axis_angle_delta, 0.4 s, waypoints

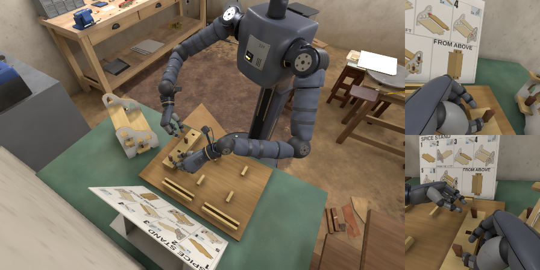R 527 5 914, -27 61 -75, 91 41 0, 9, tips 15 30 124, 15 64 125, 7 44 74, -10 40 66, -21 39 59. L 607 123 906, 33 -75 -57, -91 -41 0, 10, tips 15 -29 125, 15 -64 126, 6 -44 74, -10 -40 66, -21 -38 59. Base. Camera 773 584 1653, -34 -53 -77, -83 55 -1

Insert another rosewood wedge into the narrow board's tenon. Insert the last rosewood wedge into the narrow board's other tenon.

right position: -1.0 2.4 -3.0; rotation: 0.01 -0.14 -0.99 1.3; gripper: 0.9; thumb: 0.0 0.0 0.0; index: 0.0 -0.1 0.0; middle: 0.0 0.0 0.0; ring: 0.0 0.0 0.0; little: 0.1 0.0 -0.1
left position: 1.4 -3.0 -2.3; rotation: 0.04 -0.02 1.00 0.5; gripper: 1.0; thumb: 0.0 0.1 0.0; index: 0.0 0.0 0.0; middle: 0.0 0.0 0.0; ring: 0.0 0.0 0.0; little: 0.0 0.0 0.0
